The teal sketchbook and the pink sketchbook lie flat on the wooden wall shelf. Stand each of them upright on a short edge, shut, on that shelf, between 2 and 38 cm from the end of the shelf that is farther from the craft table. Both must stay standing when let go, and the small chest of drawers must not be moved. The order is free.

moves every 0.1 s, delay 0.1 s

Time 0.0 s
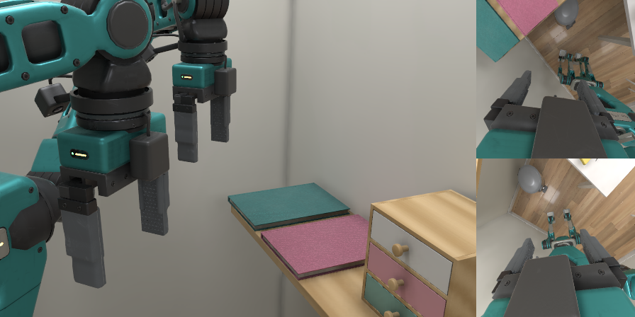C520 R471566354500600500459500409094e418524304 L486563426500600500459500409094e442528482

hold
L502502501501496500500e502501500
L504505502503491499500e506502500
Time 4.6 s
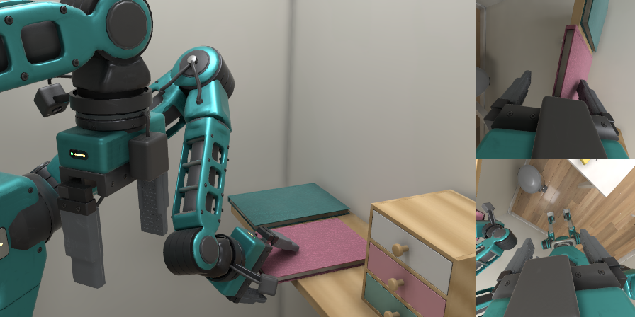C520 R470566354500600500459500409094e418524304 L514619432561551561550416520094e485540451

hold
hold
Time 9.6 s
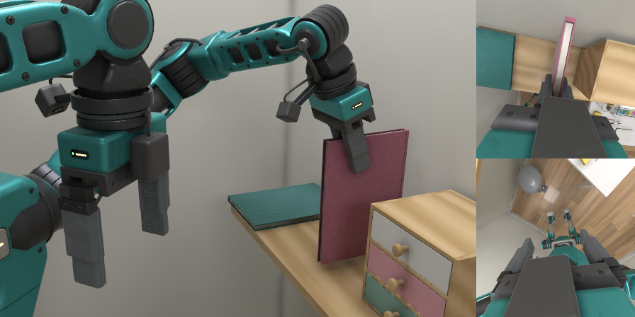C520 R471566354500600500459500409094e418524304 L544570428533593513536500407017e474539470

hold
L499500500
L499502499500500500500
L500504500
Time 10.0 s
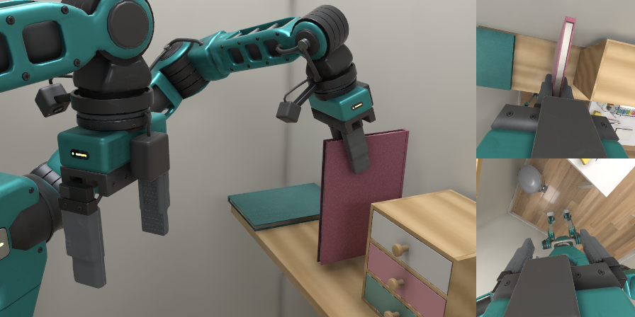C520 R471566354500600500459500409094e418524304 L544570428533593513536500407017e474539470

L500505500
L500505500
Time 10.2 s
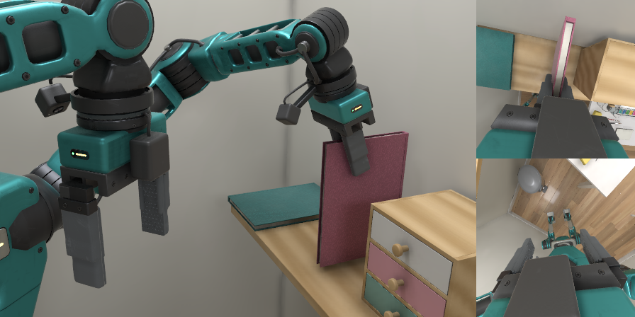C520 R471566354500600500459500409094e418524304 L544571428533593513536500407017e475539470

L500504500
L499504500
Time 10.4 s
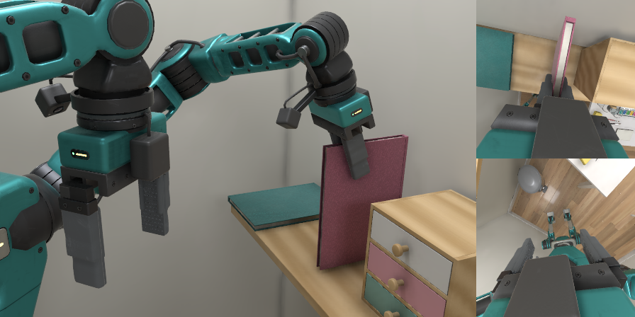C520 R471566354500600500459500409094e418524304 L544573428533593513536500407017e475540470

L500499500
hold
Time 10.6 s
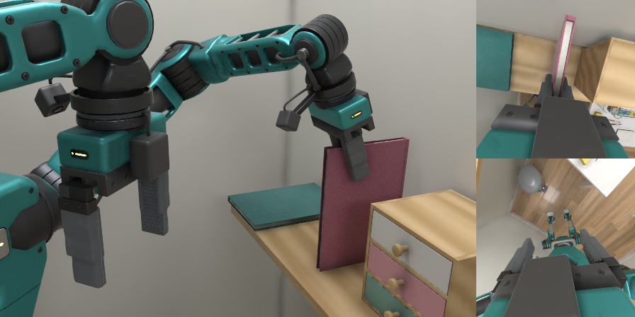C520 R471566354500600500459500409094e418524304 L544574428534593513536500407017e475540471

hold
L499500499
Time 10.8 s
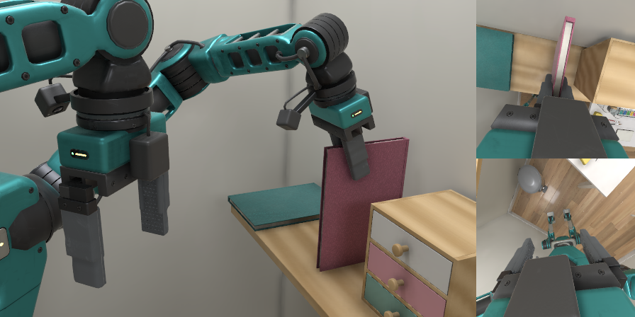C520 R471566354500600500459500409094e418524304 L545573428533593513536500407017e475540470

hold
hold
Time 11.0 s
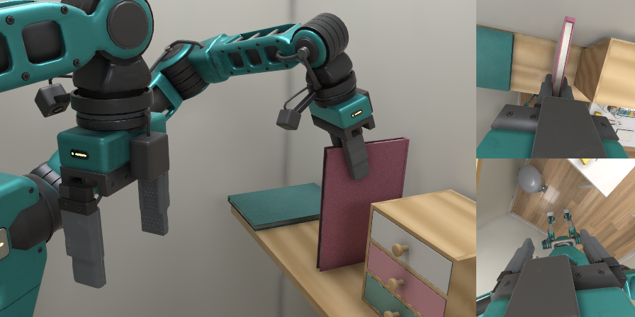C520 R471566354500600500459500409094e418524304 L544573428533593513536500407017e475540470

L500501500
L500503500499500501510
L500503500499500501506
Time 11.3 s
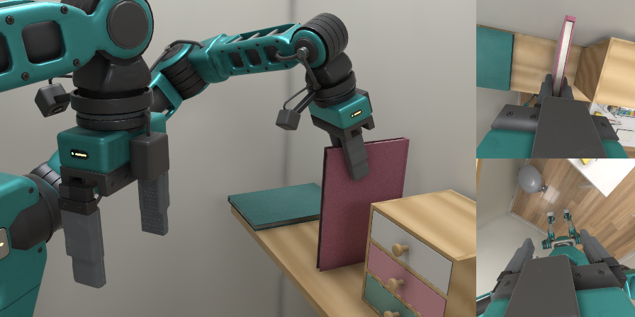C520 R471566354500600500459500409094e418524304 L544573428533593513536500407017e475540470

hold
hold
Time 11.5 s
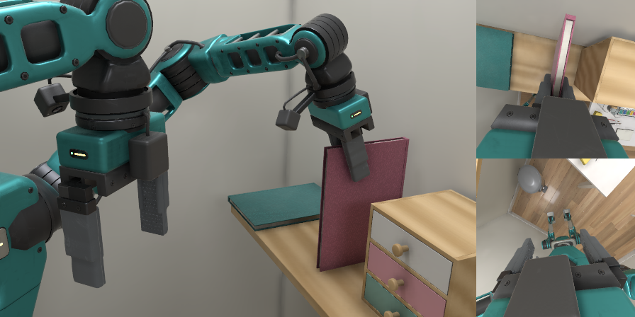C520 R471566354500600500459500409094e418524304 L544573428533594513536500407023e475540470

L500500500500500500521
hold
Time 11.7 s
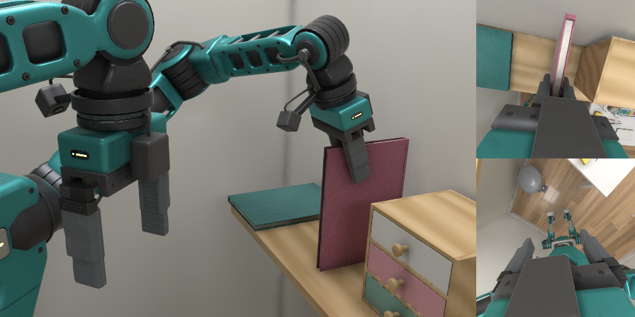C520 R471566354500600500459500409094e418524304 L544574428533594512536500407023e475540471

hold
hold
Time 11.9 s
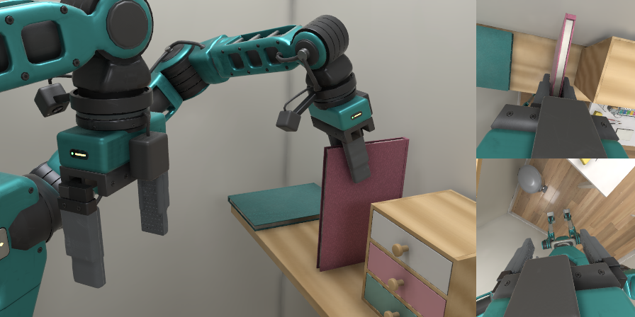C520 R471566354500600500459500409094e418524304 L544574428533594512536500407029e475540471

hold
L500500500
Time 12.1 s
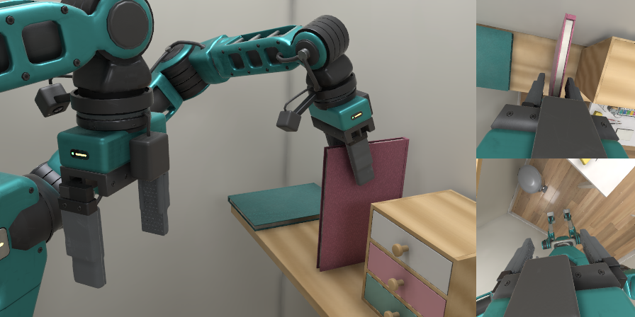C520 R471566354500600500459500409094e418524304 L544574428533594512536500407044e475540471

hold
hold
L496490499500500500506
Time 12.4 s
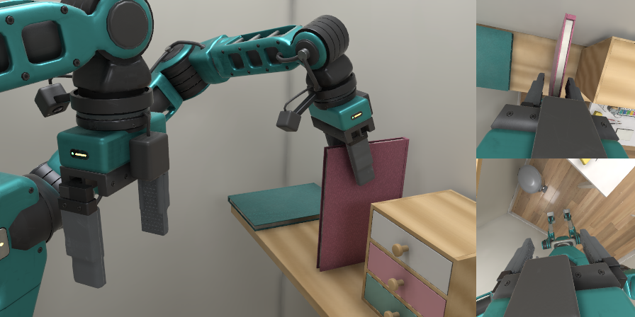C520 R471566354500600500459500409094e418524304 L544574428533594512536500407044e475540471

L492479497500500500512
L488467496500499499500
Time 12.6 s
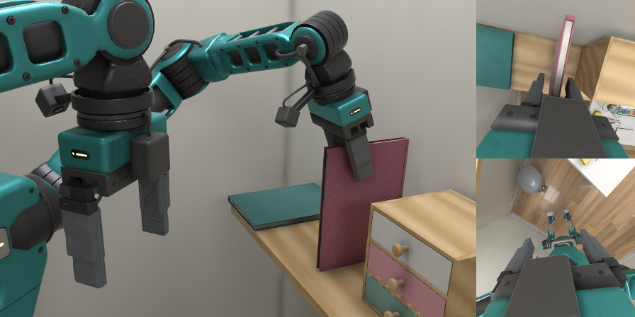C520 R471566354500600500459500409094e418524304 L543571428533594512536500407047e474539470

L485461499500497499510
L483463508502488498500
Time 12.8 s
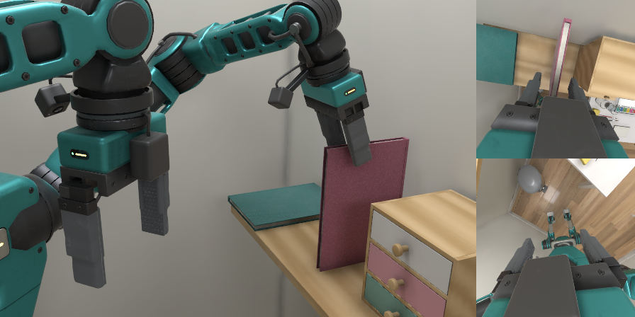C520 R471566354500600500459500409094e418524304 L540563427533593513537499407060e473537469

L482471517503479496514
L482483523503475494500e487493505
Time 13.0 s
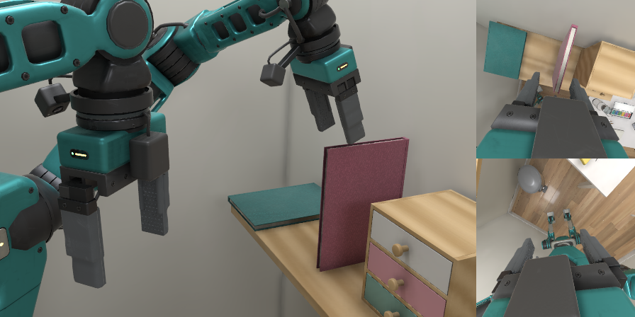C520 R471566354500600500459500409094e418524304 L536555429533592518548500412066e470533467

L483495526503473492520e489498511
L483503529503472491500
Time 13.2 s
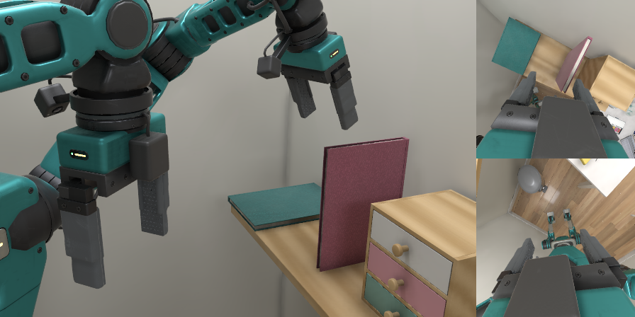C520 R471566354500600500459500409094e418524304 L532552435534590527564499423080e467531468

L482506528503473491510
L481509528503473490500e484499514
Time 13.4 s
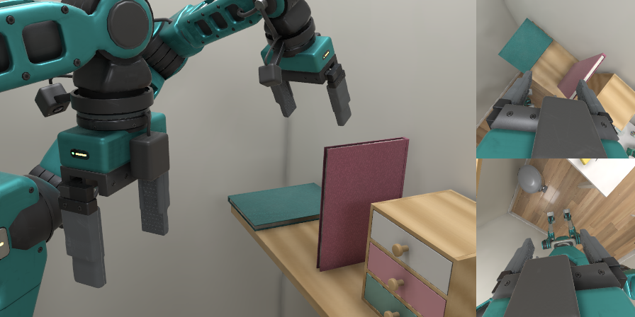C520 R471566354500600500459500409094e418524304 L528553441533587536579495439094e464531471

L481511528503473489500e481498513
L481513527502474487500e479497512
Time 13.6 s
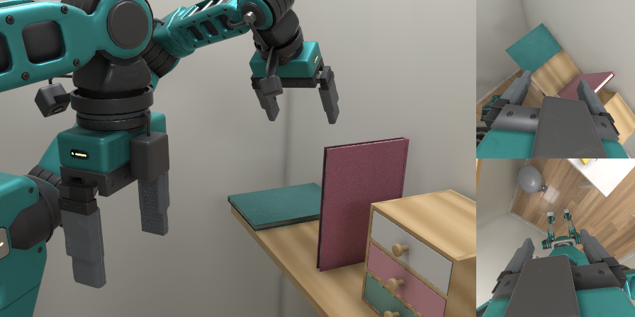C520 R471566354500600500459500409094e418524304 L524555447532583545589489456094e461531474

L480515527502475486500e478498512
L480517526502475486500e477497511
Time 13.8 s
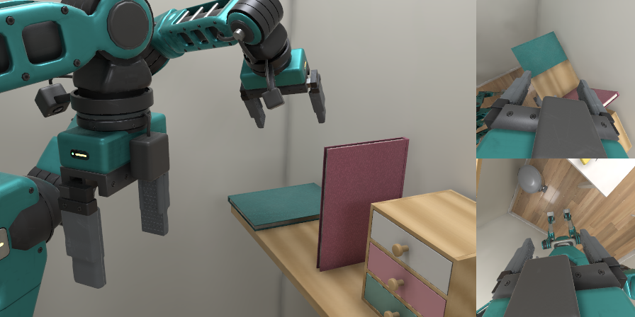C520 R471566354500600500459500409094e418524304 L520559453531579553594480474094e456530477

L480519525501475485500e478497509
L481521524501476483500
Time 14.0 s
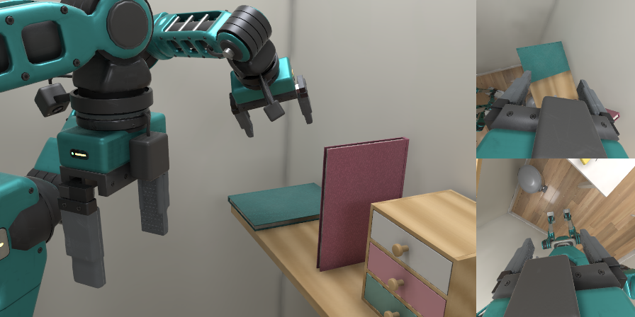C520 R471566354500600500459500409094e418525304 L515563459529575559595470492094e451530480

L481522524501477483500
L484521520501480485500e489504510
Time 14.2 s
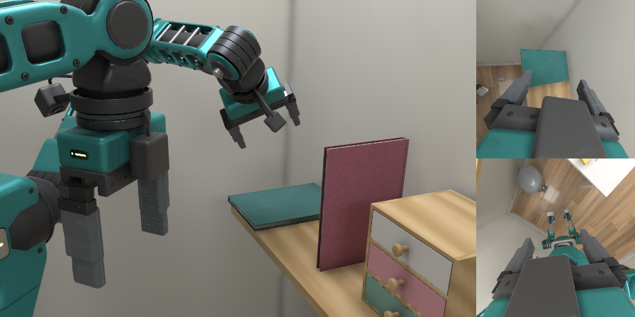C520 R471566354500600500459500409094e418524304 L511568465528571565590457508094e447530482

L488519515500484486500e487496501
L491514511500488489500e489495499
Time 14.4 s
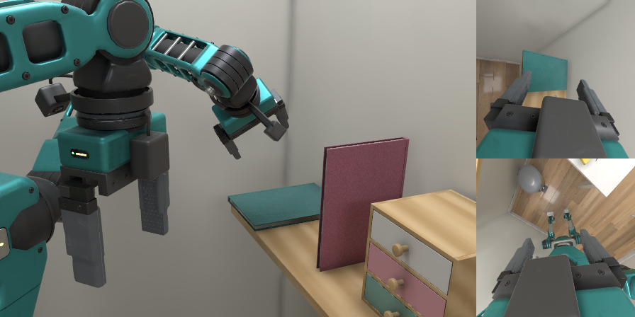C520 R471566354500600500460500409094e418524304 L508572469526567569583447520094e445531485

L493510508500492493500
L497506504500496496500
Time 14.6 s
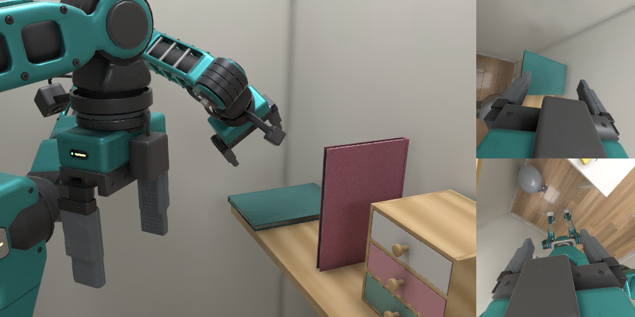C520 R471566354500600500459500409094e418524304 L506575471525565572576441527094e442530485

hold
hold
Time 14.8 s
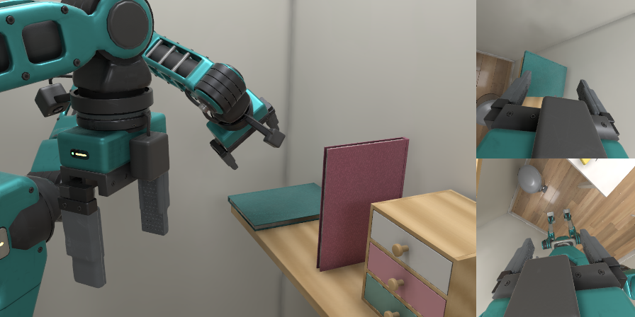C520 R471566354500600500459500409094e418524304 L506576472525565572574439528094e441531485

hold
L500500500
R500503500e500504500 L500503500e500503499
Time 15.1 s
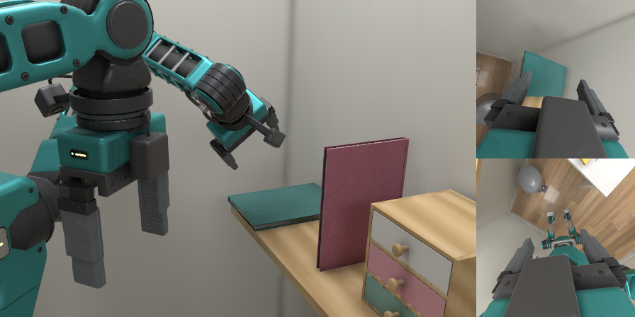C520 R471566354500600500459500409094e418524304 L505576472525565572574439528094e441531485

R500509500e500510500 L500509500e500509499
R500516500e500516500 L500516500e500516499
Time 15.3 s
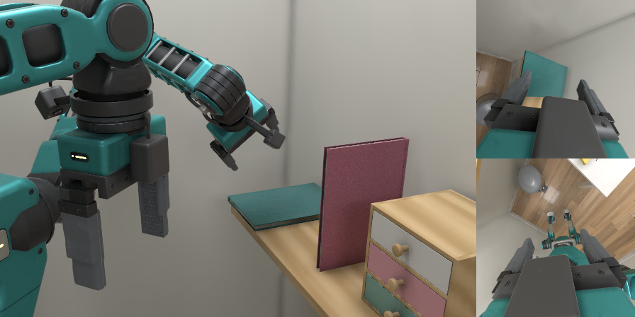C520 R471567354500600500459500409094e418525304 L505577472525565572574439528094e441531485

R500522500e500520500 L500521500e501520500
R500526500e501522498 L500526500e502522500
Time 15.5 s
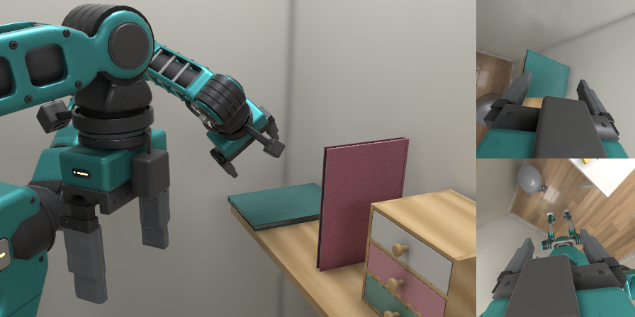C520 R471571354500600500460500409094e418528304 L505581472525565572574439528094e441534485

R500524500e501521498 L500525500e502521500
R500520500e500520500 L500520500e501520500
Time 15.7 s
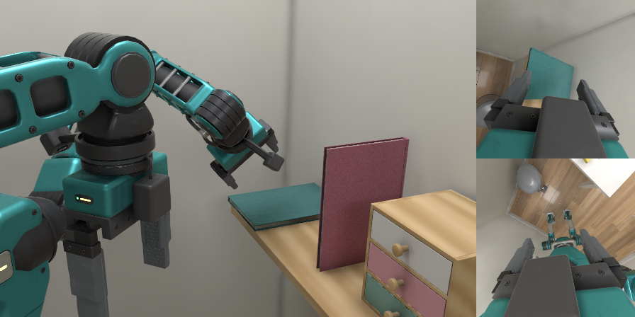C520 R471577354500600500459500409094e418533304 L505587472525565572574439528094e442539485

R500518500e500519501 L500518500e500520500
R500519500e500520501 L500519500e500520500
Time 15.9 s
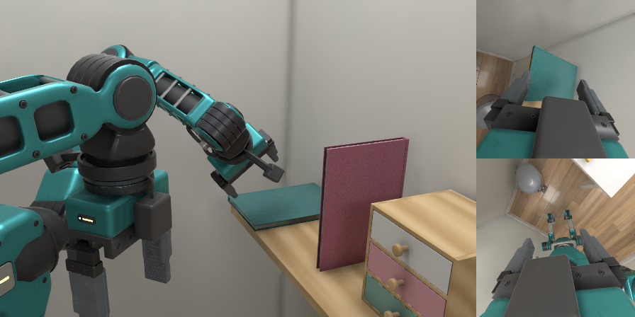C520 R471581354500600500459500409094e418538304 L505592472525565572574439528094e442544485

R500520500e500520500 L500520500e500520499
R500520500e500520500 L500519500e500520499
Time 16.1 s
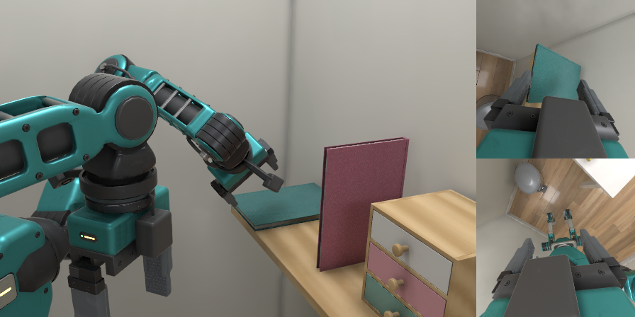C520 R471586354500600500459500409094e418542304 L506596472525565572574439528094e442548485

R500520500e500520500 L500520500e500520500
R500520500e500520500 L500521500e501520500
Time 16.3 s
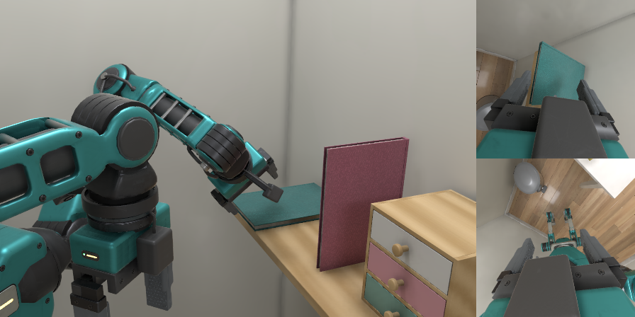C520 R471590354500600500459500409094e418547304 L506600472525565572574439528094e442553485

R500520500e500520500 L500520500e500520500
R500520500e500520500 L500519500e500520500
